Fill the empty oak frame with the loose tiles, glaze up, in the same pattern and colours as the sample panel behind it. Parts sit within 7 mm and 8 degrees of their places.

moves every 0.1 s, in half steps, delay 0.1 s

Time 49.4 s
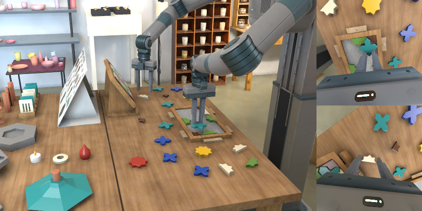C523 R482664677500600500592500461060e531559735 L544662573500600500403500476019e565566496

hold
hold
hold
R503496497 L503500497
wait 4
R503508497 L503504497
R503518497498500501500 L503510495
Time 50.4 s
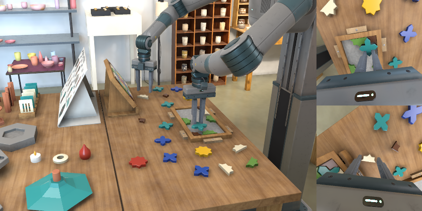C523 R482664676500600500592500461060e531559735 L544663573500600500403501476019e566566496

R502528499 L503518495
R502532499 L503522497
R502528499 L502522499
R502524499 L502522499
R502514499 L502518499
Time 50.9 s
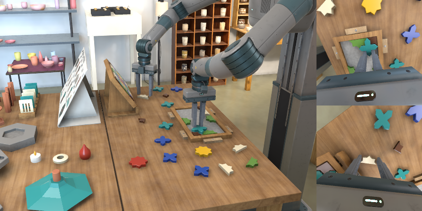C523 R482670676500600499592500461060e531562733 L544667572500600500403501476019e567569496

R502508499 L502514499
L502510499
hold
hold
hold
R502498499500500500460 L502500499498500501510
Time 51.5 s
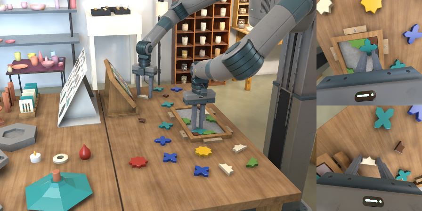C523 R482672676500600499592500461060e531563733 L544669573500600500403501476019e567570497

R502498499500500500460 L502500499498500501508
R502498499500500500460
R502498499502500501490 L502498501500500500500
R502484499502500501490 L502486499
R502462499500500500490 L502466499
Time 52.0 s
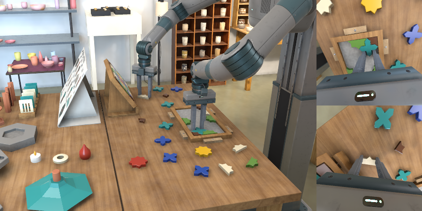C523 R483672676500600500592500461048e531563733 L544669573500600499403500476027e567570497

R509438488500504500500 L506452477500498500500
R525420467500514500500 L517448443500496500500e524456442
R551426435500526500500 L529458400500492500508e550450414
R576448402500538500500 L538474367500490500500e575446396
R595470378500548500500 L543488348500490500500
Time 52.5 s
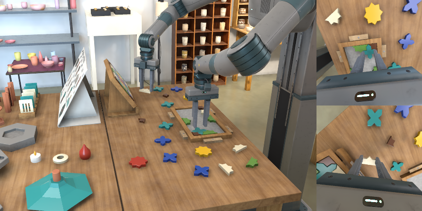C523 R488659668499600500587500450048e531559735 L548661560500600499404500473035e573562485

R605486364500554500500 L542494342500490500500
R608494359500556500500e481554424 L543498340500490500500
R611498358498556499500 L545498340500490500500
R611498358498556499500 L544498342500490500500
R611498358499558498500 L544500344500490500500
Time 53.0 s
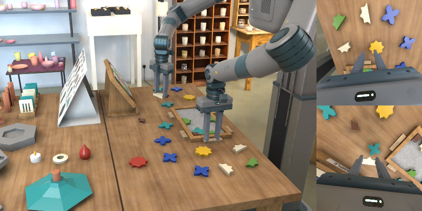C523 R509658641499600500563500422048e528570721 L556660529500600500406500466035e596552466

R608498359501558498500 L539504361500490500500e594454449
R607498363501556498500 L532510388e569464465
R595502376500550500500 L521514423
R578510401498540501500 L511514457
R555514434498528499500 L505512483498498499500
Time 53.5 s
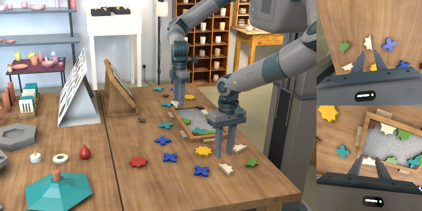C523 R529659614500600500531500405048e529585699 L561662507500600500407500462035e610545458

R530516465498516499500 L502510499
R514514487 L501508502
R505512497 L501506502
R502510501 L502504501
R502508501
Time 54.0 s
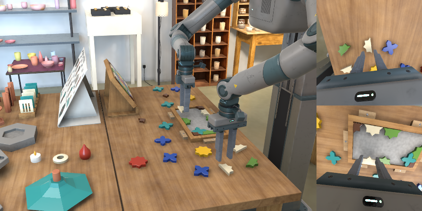C523 R532662610500600499524499403048e531589695 L561664507500600500408500462035e610546459

hold
hold
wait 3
L501498504
R500500506 L500498506
hold
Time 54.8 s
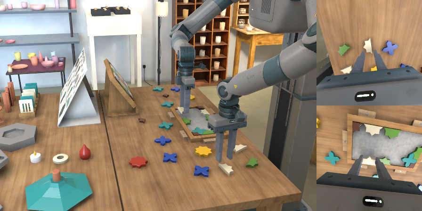C523 R533662610500600499524499403048e532589695 L561665506500600500408500462035e610546459

hold
hold
hold
R501504504501502502500 L501506502
R498510506 L501516502501500502500
R498516506 L501524504
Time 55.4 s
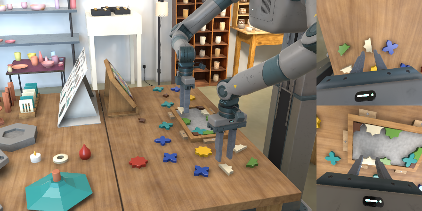C523 R532663610500600500524500403048e532589695 L561665507500600500408500462035e609547459

R499520504 L501528502
R501522502 L499524504
R502520501 L501520502
R502518501 L501512502
R501514502 L501506502
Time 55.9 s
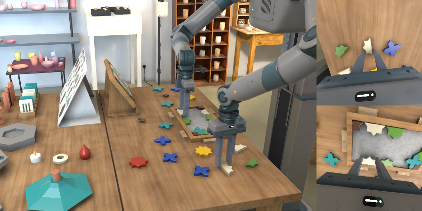C523 R532667611499600500524500403048e533591695 L561670507500600500408500462035e609550460

R501508502
L501500502
hold
hold
R499498502500500500510 L501498502500500500465
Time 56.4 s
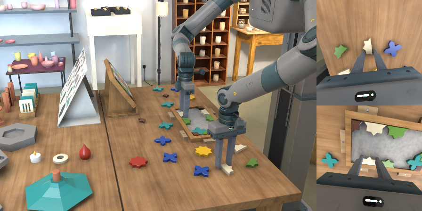C523 R532669611499600500524500403048e534591695 L561671507499600500408500462035e608550460

R501498502500500500508
hold
hold
R501486502 L502486501
R501464504e483484502 L501466502
